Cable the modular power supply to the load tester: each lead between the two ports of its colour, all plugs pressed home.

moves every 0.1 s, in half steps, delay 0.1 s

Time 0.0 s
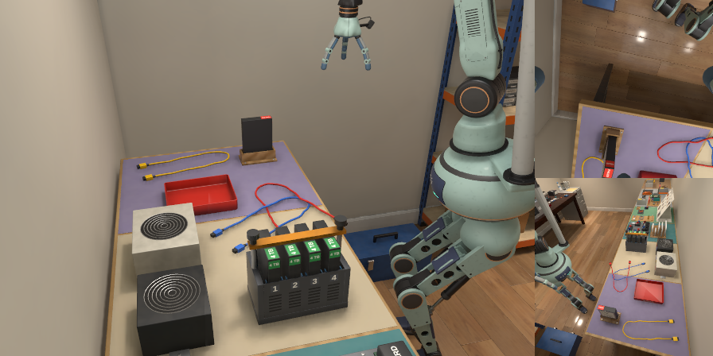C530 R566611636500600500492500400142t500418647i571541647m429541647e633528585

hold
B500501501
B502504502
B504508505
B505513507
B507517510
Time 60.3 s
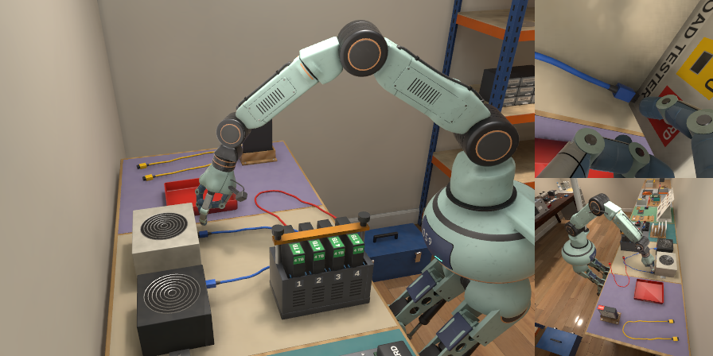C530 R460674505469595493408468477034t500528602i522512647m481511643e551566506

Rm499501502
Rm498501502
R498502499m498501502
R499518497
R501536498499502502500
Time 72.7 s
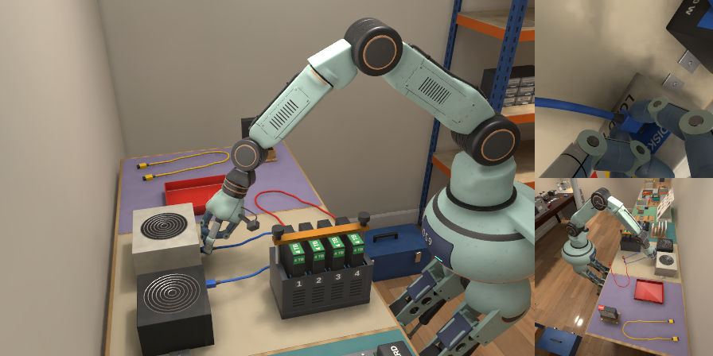C530 R464675473460589479413456476021t500528602i516506645m489502641e554562495

Rt500499499i491498501
Ri484494492
hold
Rt500500501i485496491
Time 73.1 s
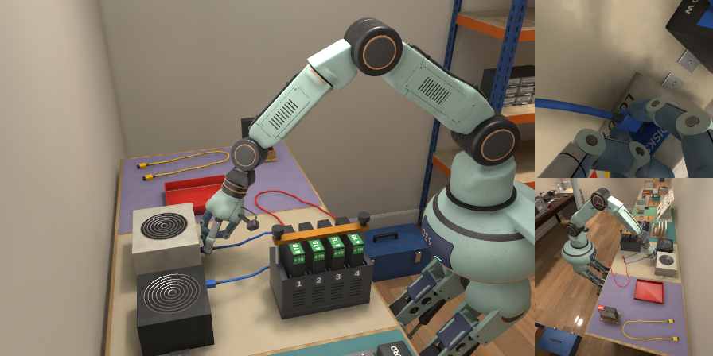C530 R464674473460589479413456476020t500528601i514504646m488502642e554562495

Ri488499494m509502497
Ri489500495m511501496
Rt500501501m511500496
hold
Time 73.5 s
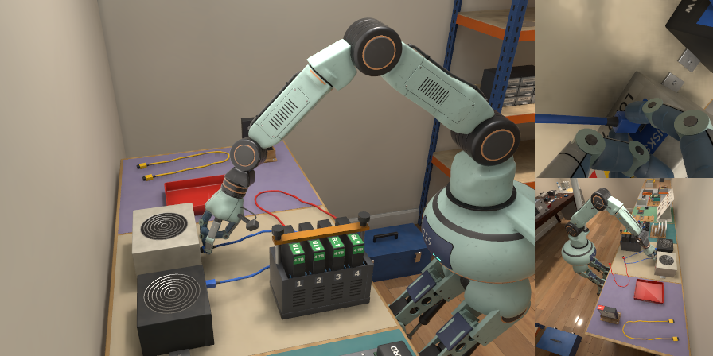C530 R464675473460589479413456476020t500528602i513503644m486502642e554562495

hold
hold
R499500496500512500500
R501500492497520501500
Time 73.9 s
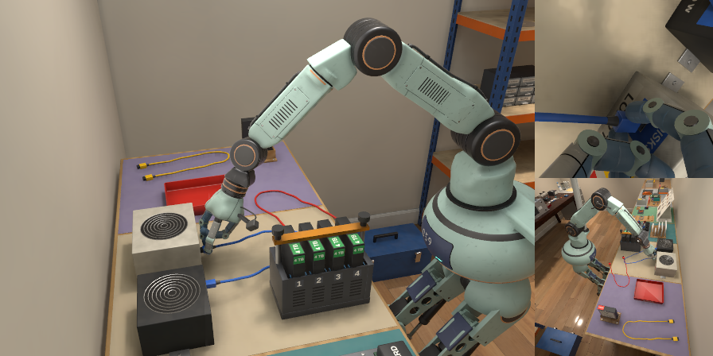C530 R464675473460589480413456477021t500529603i513503644m487502642e554562494

R498500493496516505500
R495500496497506508500
hold
R496500501501500503500m510502497
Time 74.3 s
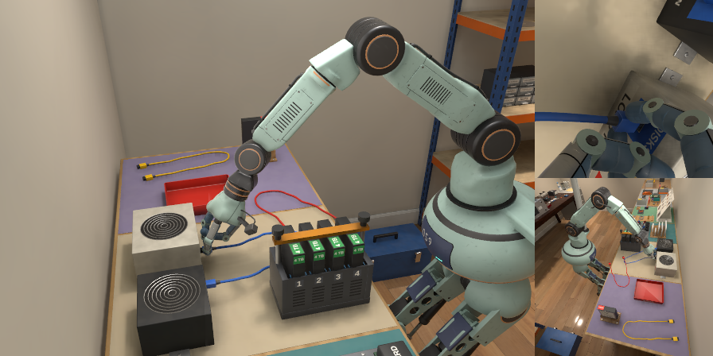C530 R464674472455587482413452486021t500529603i513502644m487500642e555561493

hold
R498502499
Ri488498498m515499497
Ri478493485m523494486
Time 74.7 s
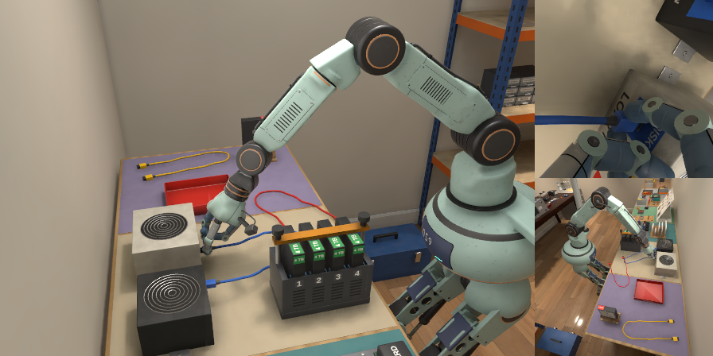C530 R464674472455587482413452486021t500529603i513502644m487500642e555561493

Ri477493484
Rm521496485
Ri477496485m521499487
hold
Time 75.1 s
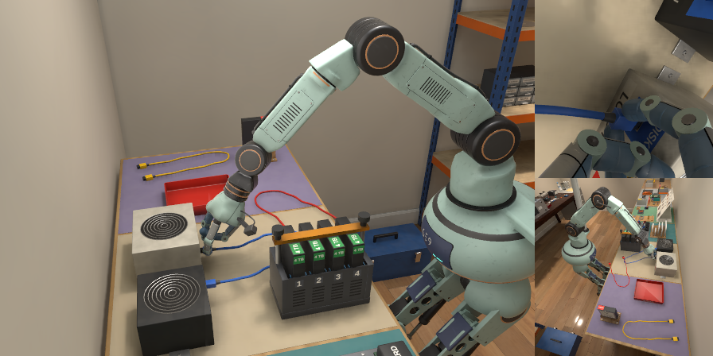C530 R463675472454587482413452486020t500529603i514499643m488496641e555561493

R500500500
hold
hold
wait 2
R498500499503496505500
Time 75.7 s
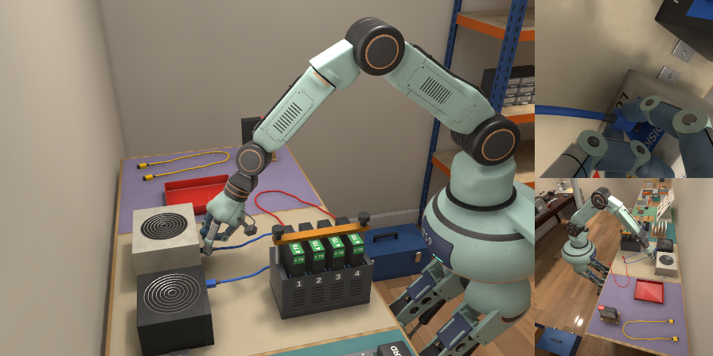C530 R463675472454587482413452486020t500529603i514499643m488496640e555562493

R494500500508492509500
R492500499506494508500
R492500497501498509500
R495500496
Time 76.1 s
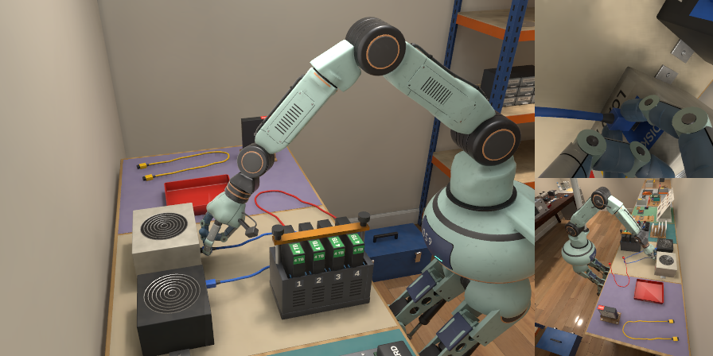C530 R462674472450585483417447481021t500529603i513498642m488494639e555561493

R496500494
hold
R497500497
R494500504
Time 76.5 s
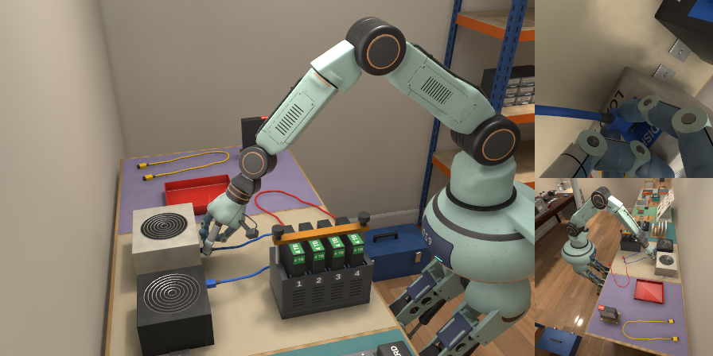C530 R462674472449584483418447481021t500529603i513497642m488493639e555561492

R494500511
R495500509
hold
R496500499
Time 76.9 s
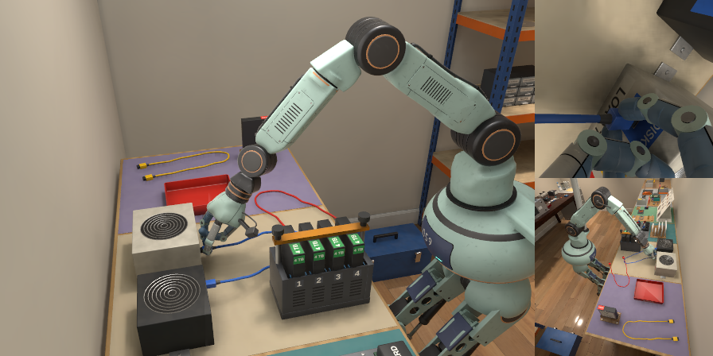C530 R462674473449584483418446481021t500529603i514495641m489495639e555561493

R497500495
R497500495
hold
hold
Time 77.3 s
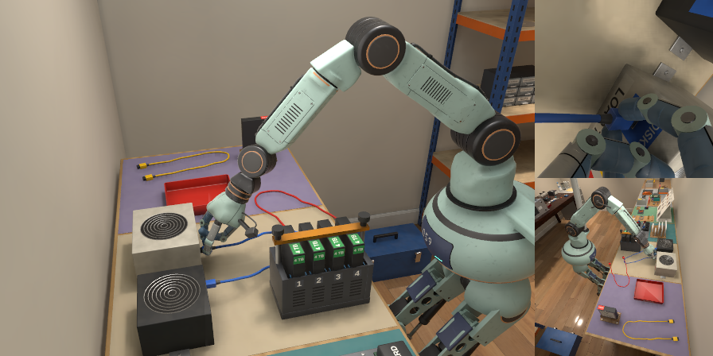C530 R462674472449584483418447481021t500529603i514496641m488494639e555561493

hold
R494502498499500502500
R493502502
R494500504
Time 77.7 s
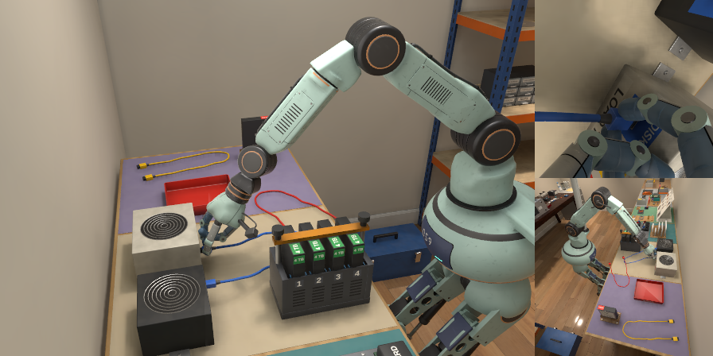C530 R462674472448584483418446481021t500529603i514496641m489494639e555562493

hold
hold
R496500494
R498500487
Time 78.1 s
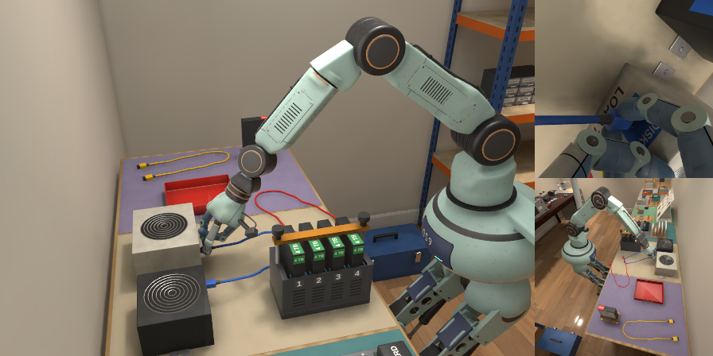C530 R461674472449584483418446481022t500529603i514495641m488494639e555561493

hold
hold
R496502499
R495502503
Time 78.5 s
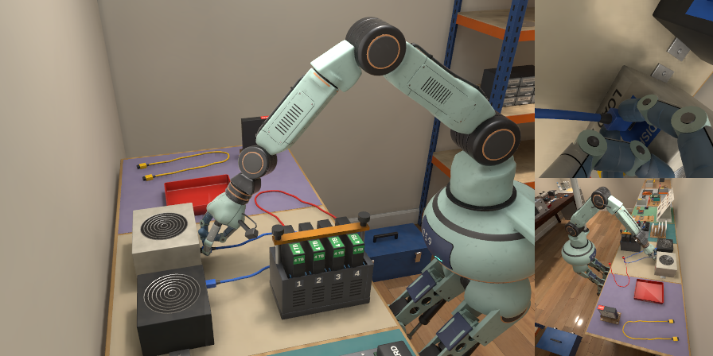C530 R462674472448584483418446481021t500529603i513496641m488493639e555561492

hold
hold
R492502499
R488502498
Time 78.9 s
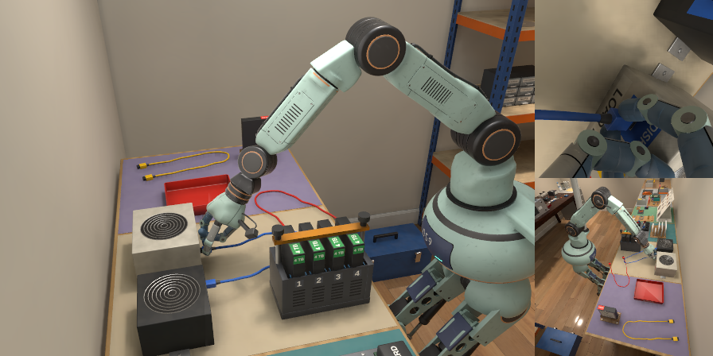C530 R461674472448584483418446481022t500529603i513496641m488493639e555562493

R484500497
R484500497
R486502497
hold
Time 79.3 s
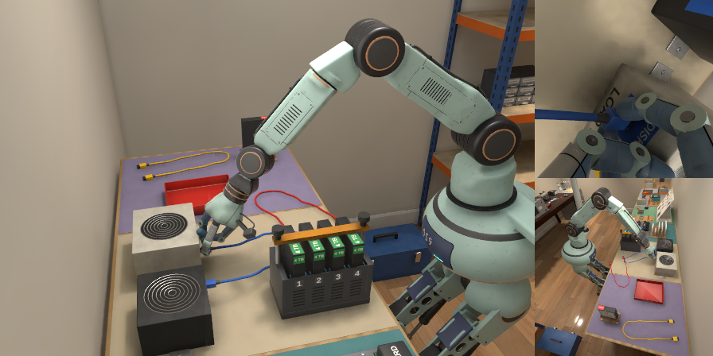C530 R460674472449584483418446481023t500529603i514493640m488491637e555562492

hold
hold
Rt500499497i483505497
Rt500496497i475500485
Rt500498496
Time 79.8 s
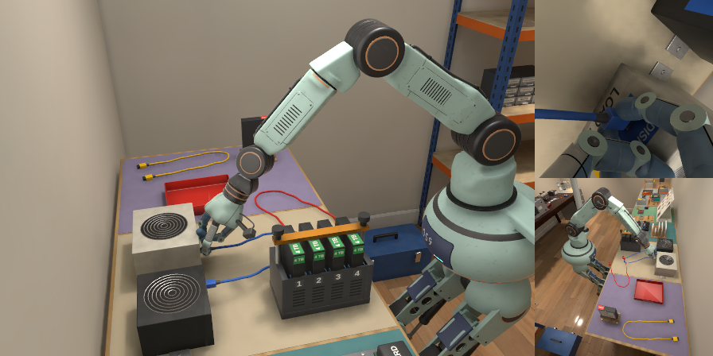C530 R460674472449584483418446481023t500528601i514494641m489491637e554562492

Rt500500501
Rt500502503
hold
Ri476502486
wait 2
Rt500500498
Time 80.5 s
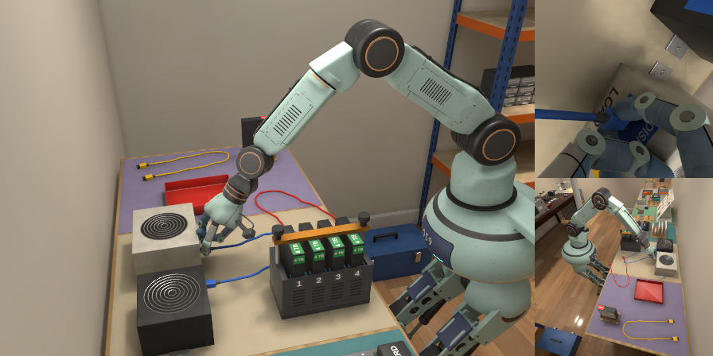C530 R460674472448584483418446481023t500528602i514493639m488490637e554562492

Rt500498494
hold
Rt500500499
R488502498t500501504
R484502497t500502505
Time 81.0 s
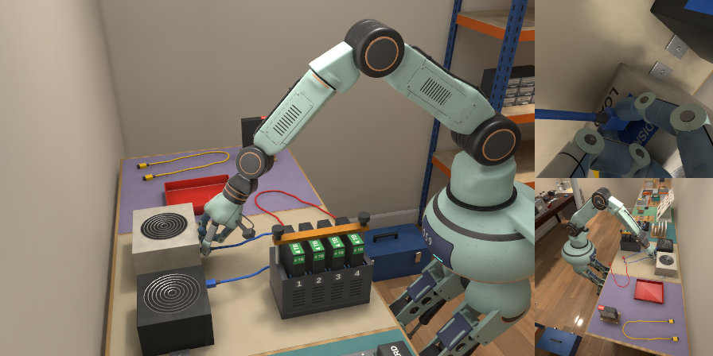C530 R460674472449584483418446481022t500527597i514493639m488490637e554563492

R482502496
R482502496
R482502496t500500503
Rt500499502
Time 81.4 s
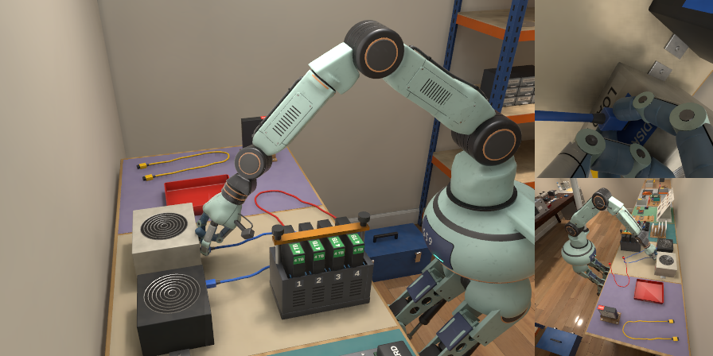C530 R459674471449584483418446481024t500529599i513491638m488489637e554563492

Rt500496498
Rt500494499
Rt500493501
R486502497t500499500
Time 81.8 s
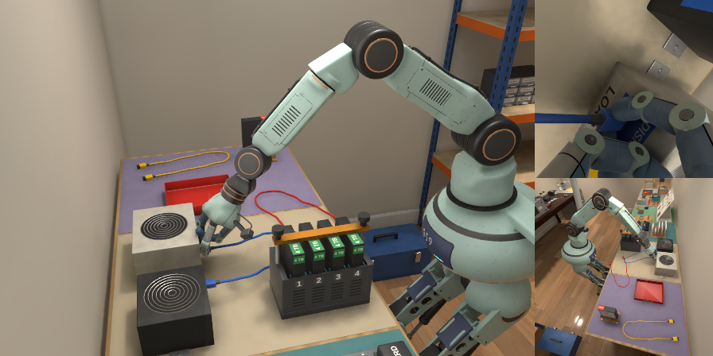C530 R459674471449584483418446481022t500524598i513490637m488489637e554563492

R484502497
hold
hold
R496502501
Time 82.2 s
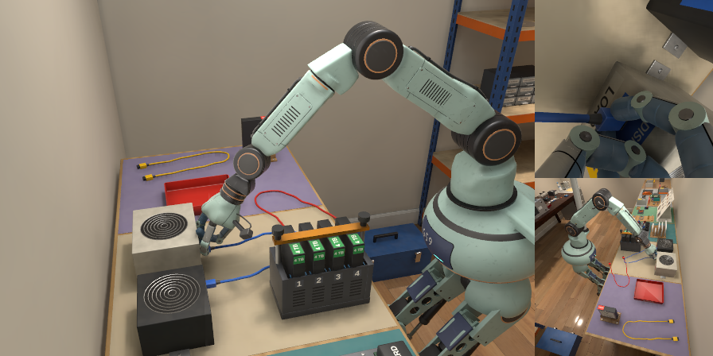C530 R459674471449584483418446481022t500524598i513489637m488489637e554563492

R503502503
R503502503
hold
hold
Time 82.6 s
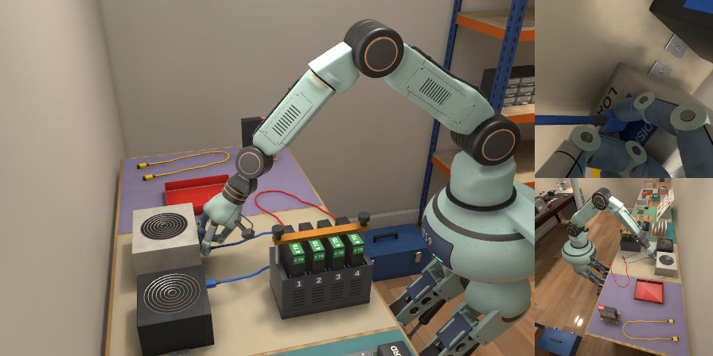C530 R460674472448584483418446481020t500524598i513493639m488492639e554562493

hold
Rt500504503i513507501m487507501
Ri511507498m489506498
R498500499t500503503m489506498
R498500499t500501502i512507498m489508498
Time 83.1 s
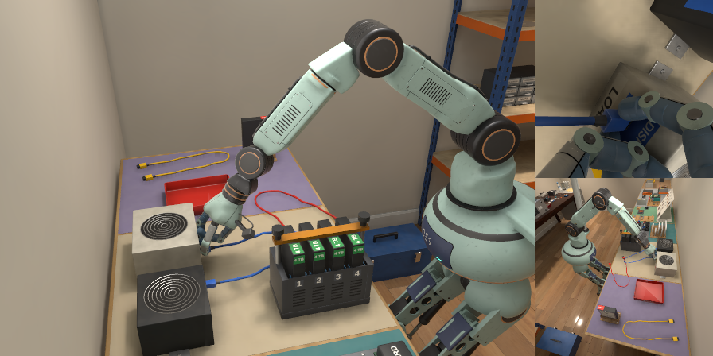C530 R460674472448584483418446481028t500527601i520496637m482495636e554562493

Ri514509501m487511502
Ri518511503m483515505
Rt500499500i512507505m480520509
Rt500500501i505504506m484521508
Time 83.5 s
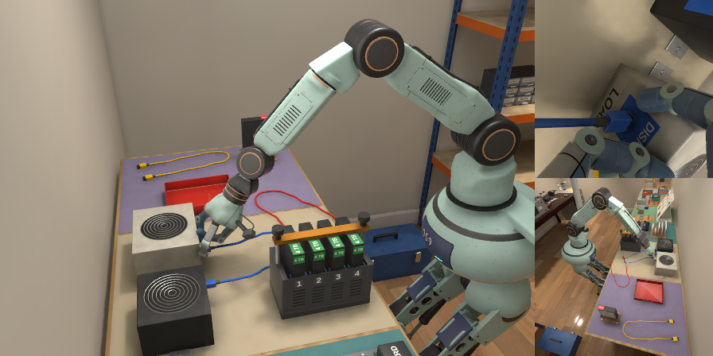C530 R460675471448584483418446482045t500528602i535505637m472499635e555562492

Ri494498505m491521507
hold
hold
Rm508498501
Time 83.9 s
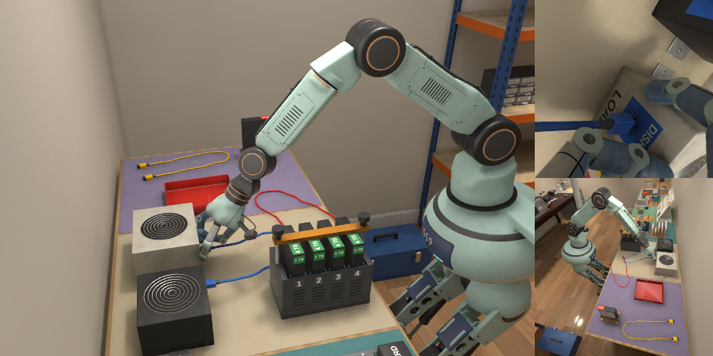C530 R461675471448584484418446483049t500528603i535504643m466503640e555562492

R487498500i496499499m513496500
R497498501502496494500i496498499m516496500
R509502503506498489500m516500500
R517500506506498487500i497499500m509503500
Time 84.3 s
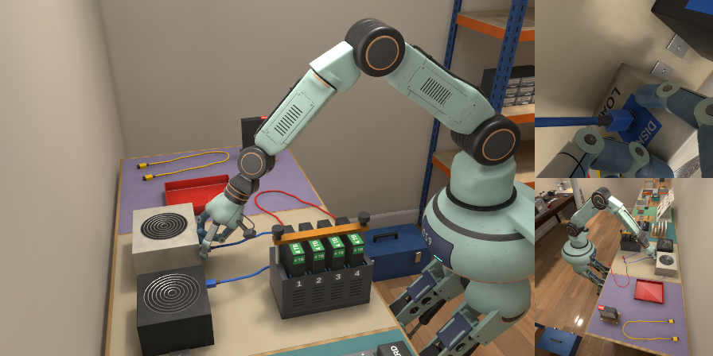C530 R461674472450585484417448482037t500528603i530502642m478499640e555562492

R521500507506500487500m499507503
R521500507506500489500m494509505
R517502506507500492500m494509505
R511502504504500495500
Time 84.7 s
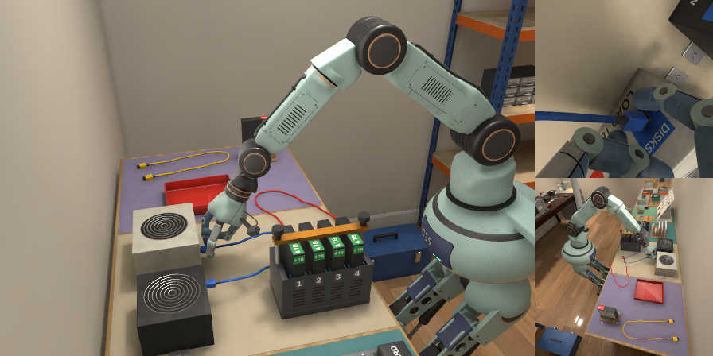C530 R466675474457590489413456479035t500528603i528501642m480506644e556560492

R504500501m499504502
R500500500501500498500
hold
hold
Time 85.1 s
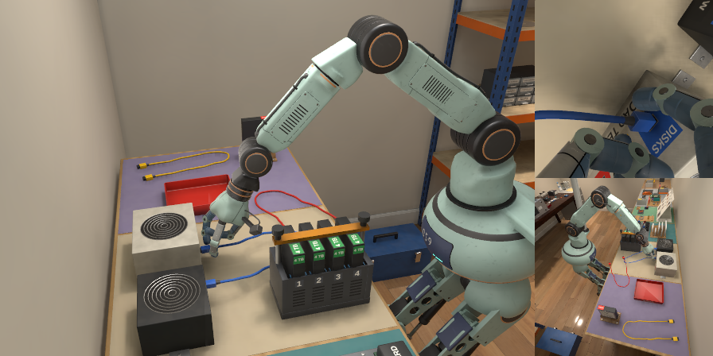C530 R466675474459591490412458479038t500528603i528501642m478512646e556560492

R508500501500502500500
R515502501
hold
R503500499
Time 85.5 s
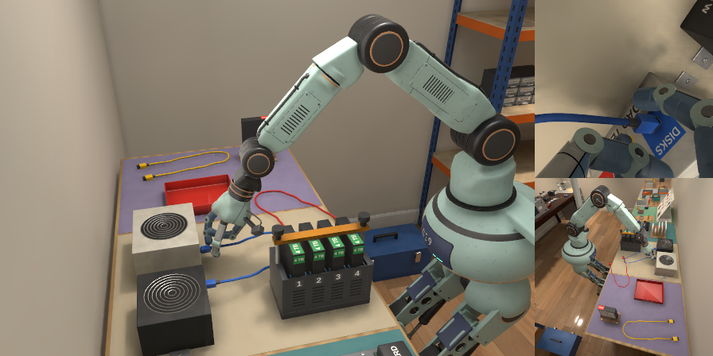C530 R468675474459591490412458479038t500528603i528501642m478512646e557560492

hold
hold
Ri487505503m509496500
Ri482505503m515492498
Ri483503502m516491497
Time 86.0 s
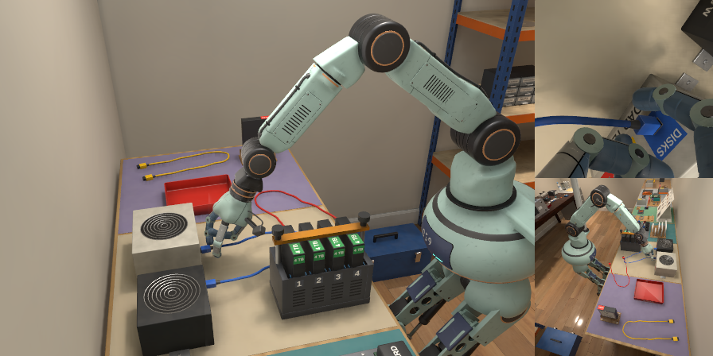C530 R468675474459591490412458479032t500528603i522504644m481510647e557560492

Ri483496498m514492496
Ri488495497m512494496
Ri482492493m517491492
Ri480492491m519492491
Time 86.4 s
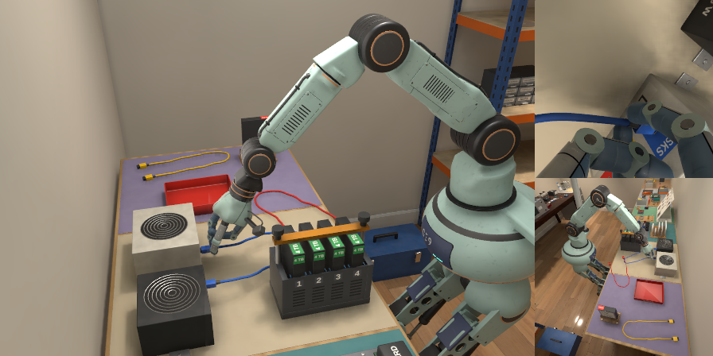C530 R468675474459591490412458479018t500528603i511504647m490504647e557560492

hold
Ri481495490
hold
hold
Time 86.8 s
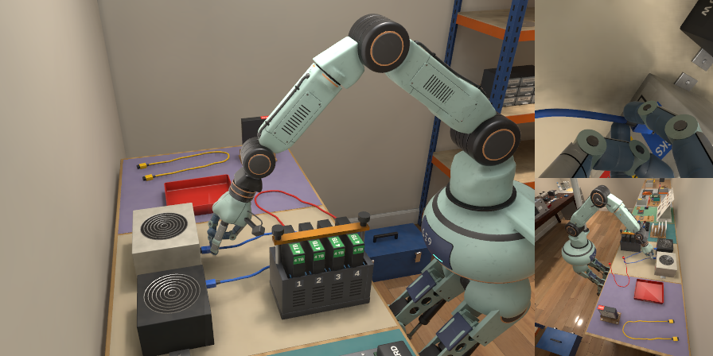C530 R468675474459591490412457479016t500528603i510503648m490502648e557560492

R497500497
R491500495499502502500
R487500494
R485498495499500502500
R482498496
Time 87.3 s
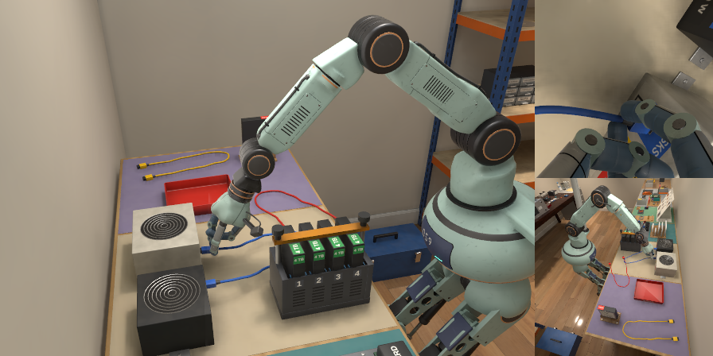C530 R467675473458590491412457480016t500528603i510498646m491497646e556561491

R480500496499500502500
R479498495
R477498494499500504500
R474498496
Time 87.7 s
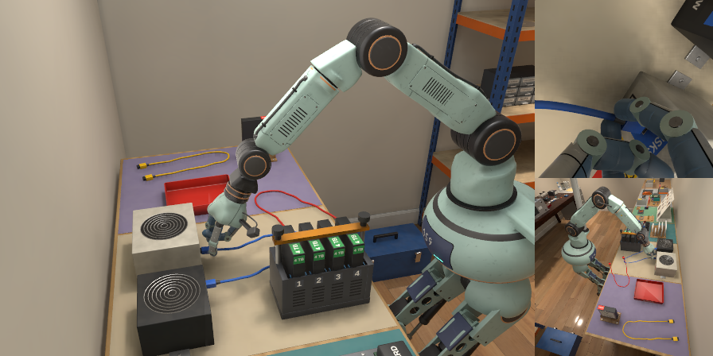C530 R465675473458590490412457480020t500528603i510492644m490491644e555562491

R474496496
R476496496
hold
hold
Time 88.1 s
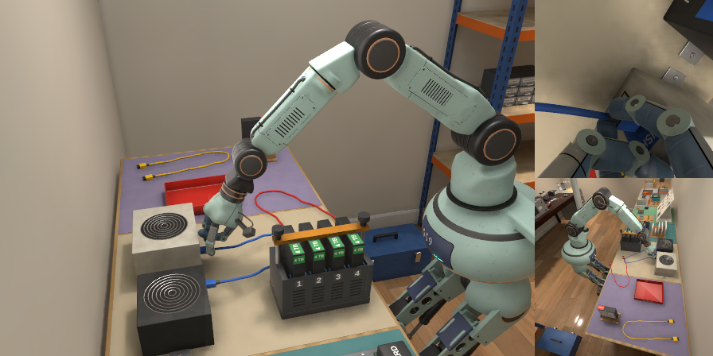C530 R463674472458590490412456480023t500528603i510488642m490488643e554563491

R482500496499500504500
R480500496
R480500496
R479500495501500504500
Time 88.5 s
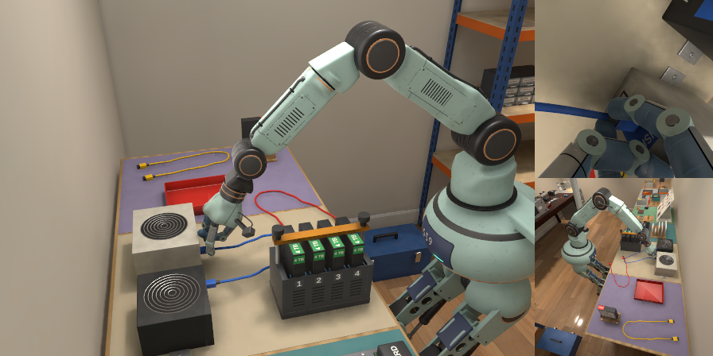C530 R462674472457590490412456480024t500528603i510487642m490487643e554563491

hold
hold
R490500499
R497500501499502502500
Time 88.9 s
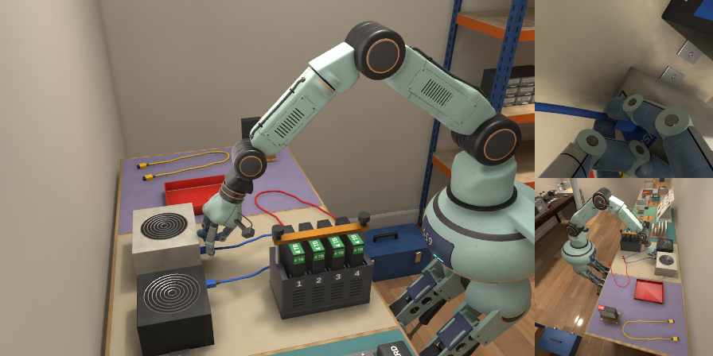C530 R462674472457590490413455479025t500528603i510487642m490486643e554563491

R506502502500502500500
R509502503501500498500
R514502503
R516502503
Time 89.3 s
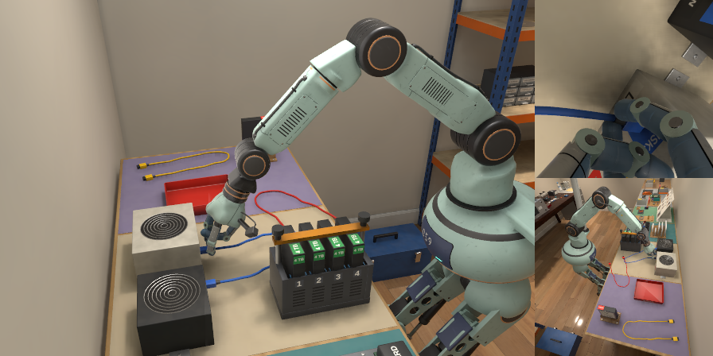C530 R465675473457590491412456480017t500528603i510496645m490496646e556561491

R511502504
hold
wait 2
Ri512507499m489507499
hold
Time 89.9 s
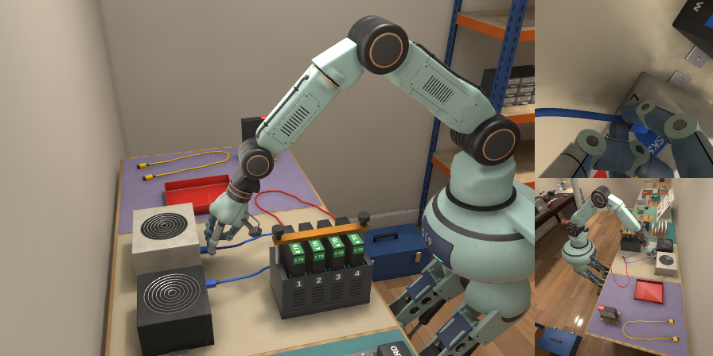C530 R466675473457590490412456480016t500528603i510500647m490500648e556560491

Ri512506499m488506499
Ri513508500m486508500
Ri505506501m494506501
Ri500504501m499505500
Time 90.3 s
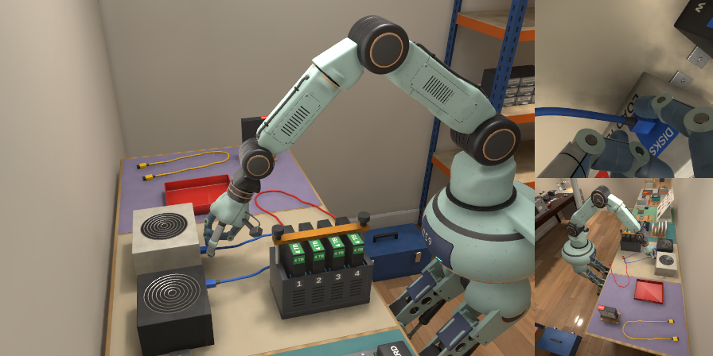C530 R466675473457590490412456480036t500528603i524509645m477508646e556560491

Ri497502501m503502500
Rm503501500
hold
hold
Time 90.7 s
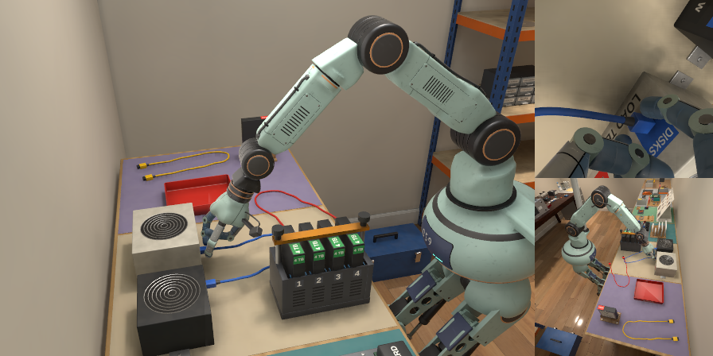C530 R466675473457590490412456480036t500528603i522512646m478512647e556560491

R506472502i499500500
R513446506501496498500
R525444521501484498500
R533460539501468496500
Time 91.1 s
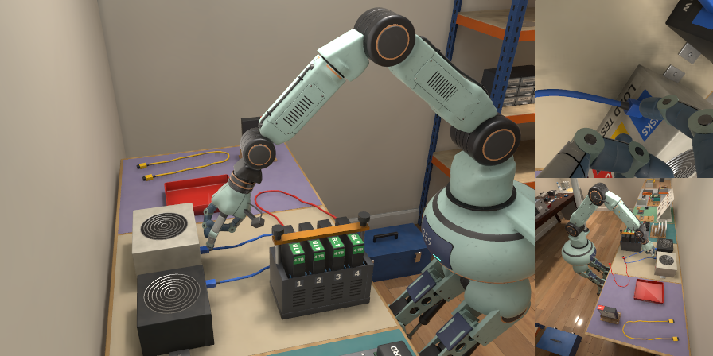C530 R469666475459590488413457475035t500528603i521512646m478512647e561554493

R542478552502454494500
R546492558504442493500
R551498563504434493500
R551498563504430495500
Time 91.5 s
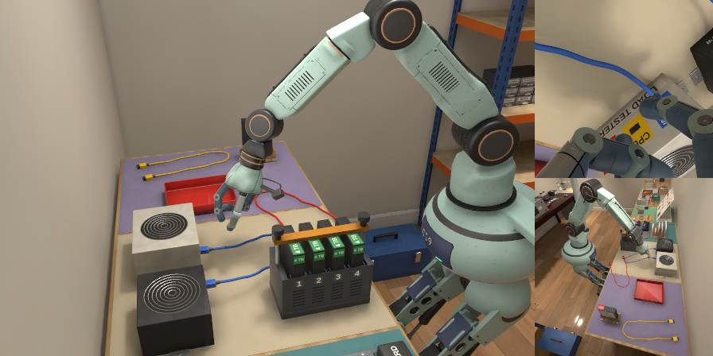C530 R480663487470592475429461441035t500528603i521512646m478512647e565550502

R551500563506428496500
R552502564506428496500
R553502562508428496500
R551504561508428496500
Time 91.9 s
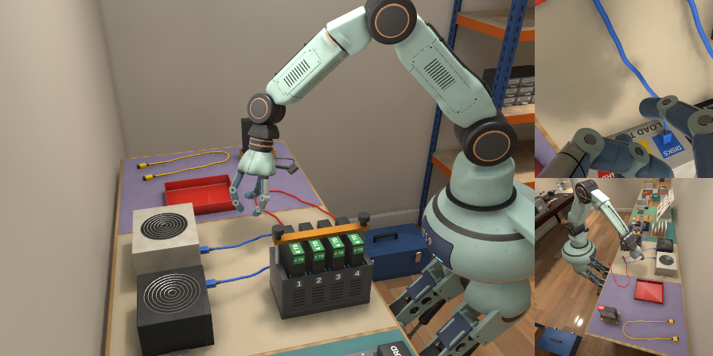C530 R492663501488594467469465412035t500528603i521512646m479512647e565549510

R551508561509428497500
R548514558509430499500
R542522550506436500500
R535530539506446500500
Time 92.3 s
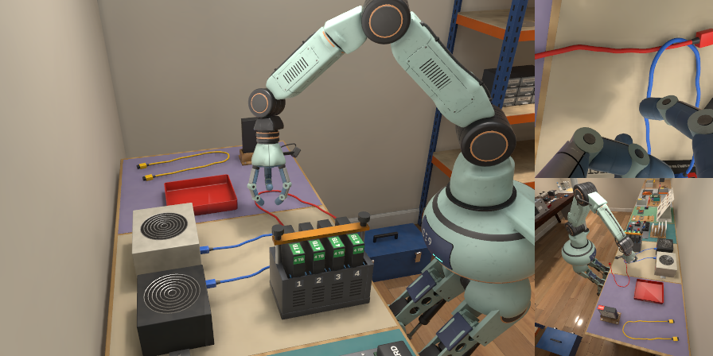C530 R503666513505595470517469406035t500528603i521512646m479512647e564551515

R528542530506460500500
R520552522504472499500
R509548511502486501500
R503538503
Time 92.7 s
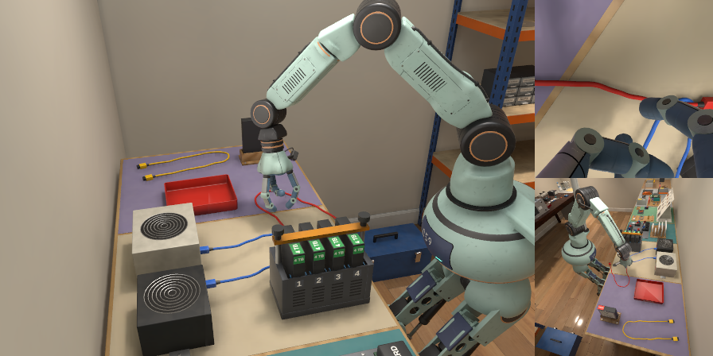C530 R507676518511596474538472412035t500528603i521512646m478512647e560555517

R502522501
hold
hold
hold
